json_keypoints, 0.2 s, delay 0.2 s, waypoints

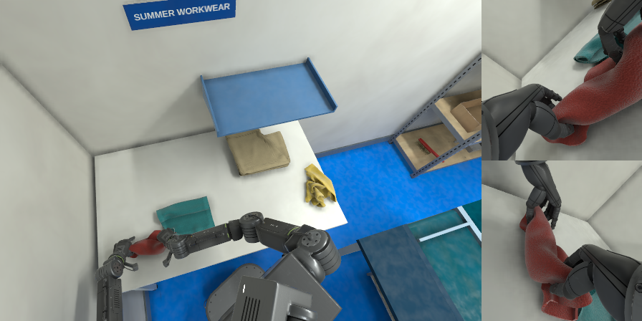R 503 121 26, 4 8 -100, 98 18 6, 10, tips 13 23 106, 18 47 106, 2 44 107, -10 44 103, -24 40 92. L 575 247 25, 2 -7 -100, -84 54 -5, 34, tips 13 -22 105, 17 -87 105, 3 -50 107, -11 -48 103, -24 -41 92. Base. Camera 170 49 1214, 32 -35 -88, -66 -75 6
{"right": {"points": [497.5, 111.6, 145.9, 487.9, 118.1, 25.5, 517.4, 123.4, 27.2], "thumb": [12.6, 22.7, 105.7], "index": [17.5, 46.9, 106.4], "middle": [2.5, 43.7, 106.8], "ring": [-10.3, 44.2, 102.6], "little": [-23.6, 40.0, 91.8]}, "left": {"points": [572.8, 256.3, 144.9, 552.0, 261.8, 23.8, 597.4, 232.9, 26.7], "thumb": [12.6, -21.8, 105.4], "index": [17.3, -86.9, 105.0], "middle": [3.1, -49.8, 106.8], "ring": [-10.8, -47.8, 102.7], "little": [-23.7, -41.4, 92.0]}, "base": [0.0, 0.0, 0.000]}

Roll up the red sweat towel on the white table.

{"right": {"points": [497.1, 112.2, 146.1, 492.4, 119.7, 26.0, 512.0, 123.2, 27.1], "thumb": [14.3, 46.3, 97.7], "index": [16.7, 35.4, 101.8], "middle": [4.2, 36.2, 102.8], "ring": [-10.3, 38.8, 102.6], "little": [-23.3, 40.1, 91.8]}, "left": {"points": [573.1, 256.6, 143.9, 560.9, 256.7, 23.4, 589.1, 238.7, 25.2], "thumb": [13.6, -38.1, 101.3], "index": [17.3, -79.9, 107.0], "middle": [3.6, -41.6, 104.1], "ring": [-10.9, -59.4, 101.7], "little": [-23.6, -57.8, 92.4]}, "base": [-0.2, -0.2, 0.000]}
